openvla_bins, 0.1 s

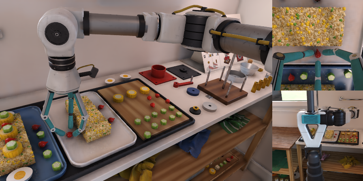R -194 115 599, -9 86 51, 9 52 -85, 25, tips 0 -18 200, 17 10 200, -16 10 199. Camera 458, 9 -86 -51

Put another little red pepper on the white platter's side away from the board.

139 114 131 128 129 129 35 128 128 128 128 128 128 128 128 128
